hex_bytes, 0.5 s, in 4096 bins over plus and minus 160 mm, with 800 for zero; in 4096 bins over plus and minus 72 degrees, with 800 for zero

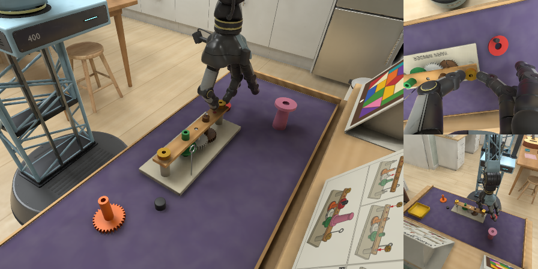R 65 374 576, 0 100 0, 73 0 68, 22, tips 0 -23 175, 30 101 174, 0 22 177, -30 108 171. Camera 1277, 3 65 76, 100 -4 0

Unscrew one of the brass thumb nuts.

7FB7FC7FB80380124BDB780077382D80080A7F38008C184D800800800
